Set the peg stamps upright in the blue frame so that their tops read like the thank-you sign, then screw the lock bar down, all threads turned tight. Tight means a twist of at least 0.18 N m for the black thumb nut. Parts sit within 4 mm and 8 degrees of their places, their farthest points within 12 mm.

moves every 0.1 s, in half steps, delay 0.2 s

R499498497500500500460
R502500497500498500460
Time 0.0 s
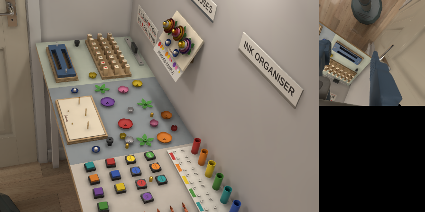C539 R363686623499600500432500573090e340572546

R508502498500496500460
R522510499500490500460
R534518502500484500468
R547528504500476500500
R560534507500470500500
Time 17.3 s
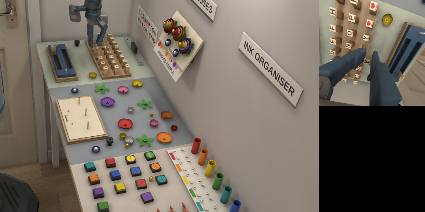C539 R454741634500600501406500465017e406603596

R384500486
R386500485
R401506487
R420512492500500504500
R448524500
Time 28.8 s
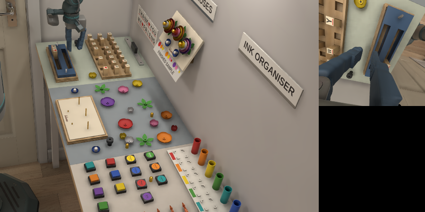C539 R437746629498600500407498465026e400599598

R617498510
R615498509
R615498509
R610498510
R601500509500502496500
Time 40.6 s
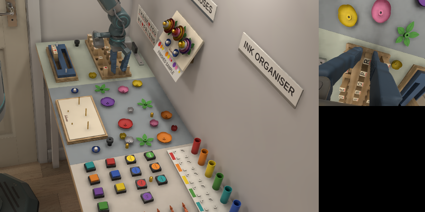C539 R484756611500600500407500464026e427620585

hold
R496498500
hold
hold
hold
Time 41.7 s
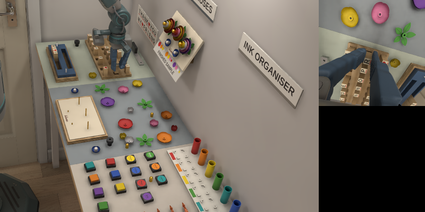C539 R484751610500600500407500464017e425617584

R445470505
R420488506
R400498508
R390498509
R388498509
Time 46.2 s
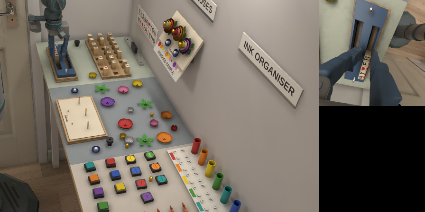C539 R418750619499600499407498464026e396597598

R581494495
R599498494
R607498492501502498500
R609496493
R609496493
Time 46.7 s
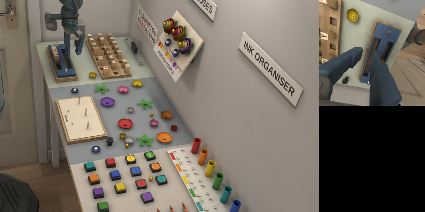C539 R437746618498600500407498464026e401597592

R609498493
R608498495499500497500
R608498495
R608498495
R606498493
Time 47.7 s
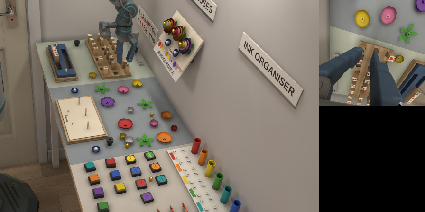C539 R492746615499600500407499464026e426619586

R504508500
R497504501
hold
R497498501
hold
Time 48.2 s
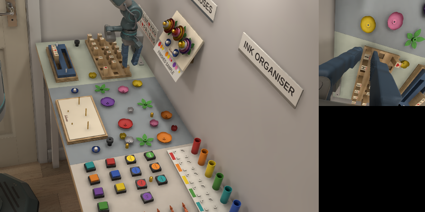C539 R496749615500600500407500464026e429624585

hold
hold
hold
R494496501
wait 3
R497502501
R497510501500502500500
R497518501
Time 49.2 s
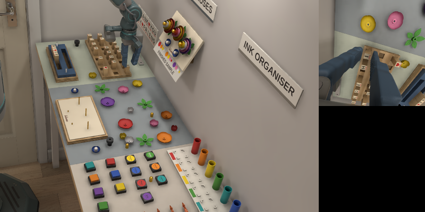C539 R496749615500600500407500464026e428623586

R498522499
R500520500
R500518500
R499510502
hold
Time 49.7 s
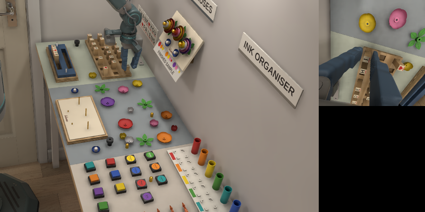C539 R496754615500600500406500465026e430627586

R497498501
R496498500500500500474
hold
hold
hold
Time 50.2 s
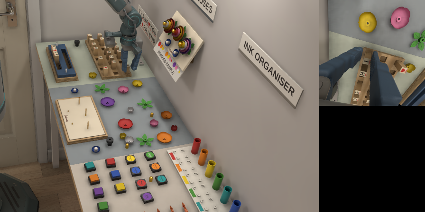C539 R496756615500600500406500465021e431628587

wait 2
R498486499
R498474499
R498452499
R496436500
R486434500
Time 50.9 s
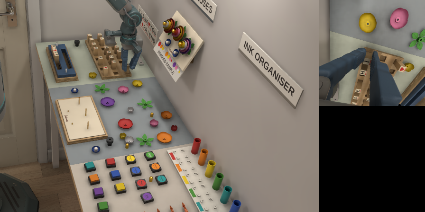C539 R496753615500600500406500465017e430627586

R471448501
R446470499
R422486496
R403496496499498502500
R393498497
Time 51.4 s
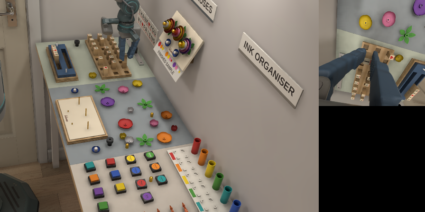C539 R490741615500600500406500465017e424615585

R389498496
R388498493
R388498493501500503500
R390500494
R390500494
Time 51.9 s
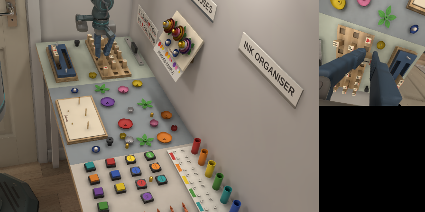C539 R464741614500600500407500464017e412602586

R389498496
R392498495
R396500496
R409506497
R429514500501500503500
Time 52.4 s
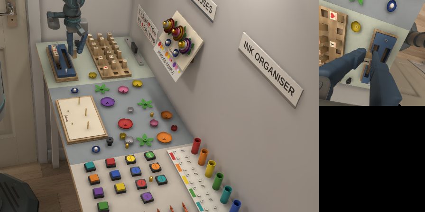C539 R435741613500600500407500464017e399593587

R457524504
R479530508
R492522505
R497512501
hold
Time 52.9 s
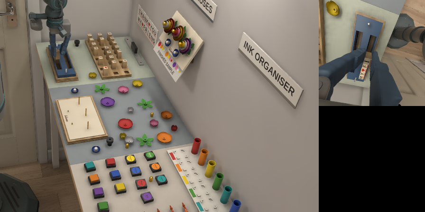C539 R420746614499600500407499465017e396593592

R498500499
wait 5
R499498497
hold
R499498497
R499498497
hold
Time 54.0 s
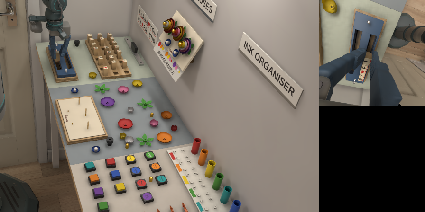C539 R420748614498600500407499464017e397594594

hold
R498504499
R499510502
R498518503500498500500
R496522502
R496522502500500500500
R496518502
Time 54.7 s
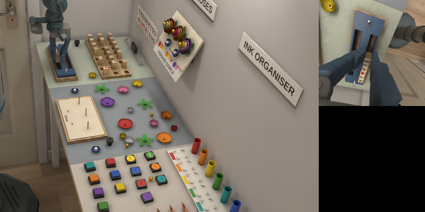C539 R420751614498600500407498464017e398596595

R496510502
R497504501500500500510
R498500499500500500509
hold
hold
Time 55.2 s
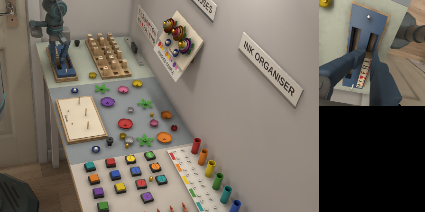C539 R419755615498600499407498464017e400600598

R497498498
hold
hold
hold
R499486497
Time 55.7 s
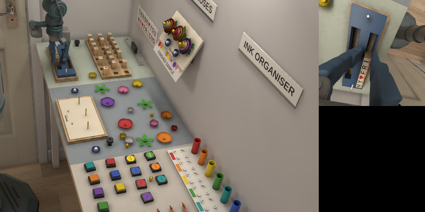C539 R419755615498600499407498464026e400600598

R499474497
R503460499
R511454505
R534464514
R558482525
R584494536
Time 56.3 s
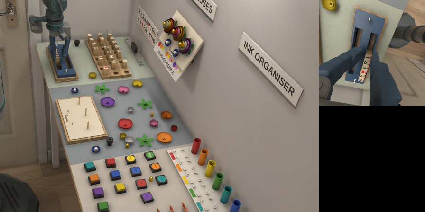C539 R420748616498600500407498464026e397595594

R598498540
R603498543501500498500
R603498543
R604496545500500496500
R604496545
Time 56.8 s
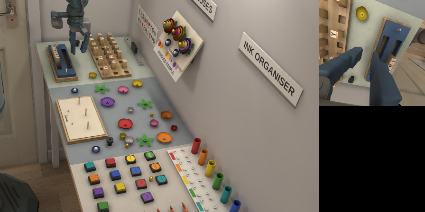C539 R442746625498600500407498464026e404601595

R603498546
R602498545501502498500
R596498542
R588500537
R565506529502500497500
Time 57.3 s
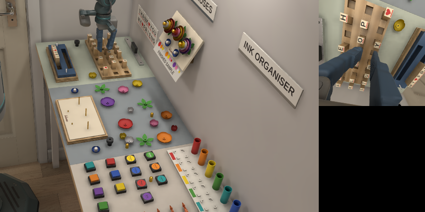C539 R469746637499600500407498464026e415614598

R542512519
R518512509
R503508502
hold
R498500499
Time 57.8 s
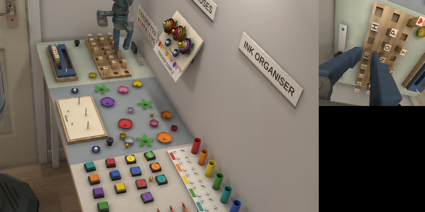C539 R485748643499600500406499465026e422626601

hold
hold
hold
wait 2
R498502499
R498508499
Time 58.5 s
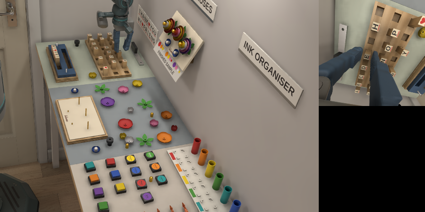C539 R485749643500600501406500465026e422627601

R498518499
R498524499
R498524499
R500518500
R500510500
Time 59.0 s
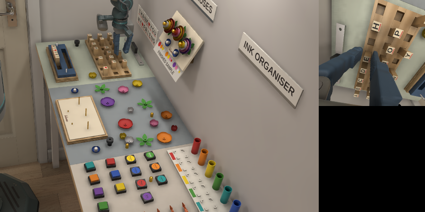C539 R485753643500600500406500465026e423629601

hold
hold
R498498499500500500474
hold
hold
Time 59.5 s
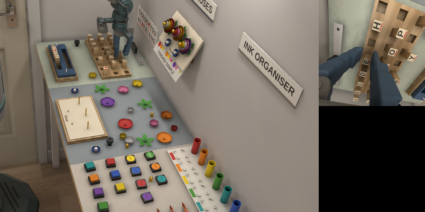C539 R485756644500600500406500465026e423631602

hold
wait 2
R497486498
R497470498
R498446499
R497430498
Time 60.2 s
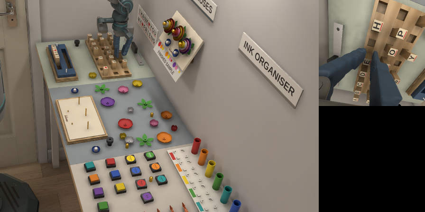C539 R485755643500600500406500465017e423631602

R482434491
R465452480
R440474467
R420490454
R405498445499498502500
